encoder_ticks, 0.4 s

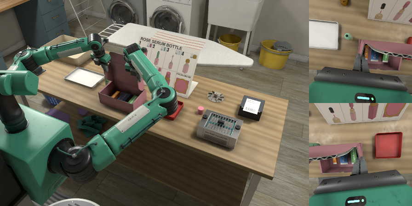R joints 103 26 -93 80 -90 85 48, 721 -114 193, 26 2 -97, 10 -99 1, 2. L joints 96 25 -82 79 82 -92 49, 720 109 192, 26 -1 -97, -9 -100 -1, 2. Torso joints 516. Base. Camera -312 -745 1045, 68 35 -65, 46 -89 -1
3225,2340,991,2954,1019,3016,2595,2,3145,2329,1117,2951,2979,999,2604,2,516,0,0,2048

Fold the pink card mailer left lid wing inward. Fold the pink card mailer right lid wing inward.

3228,2386,955,3124,874,2938,2855,0,3125,2376,1097,3119,2842,1059,2839,0,516,0,0,2048
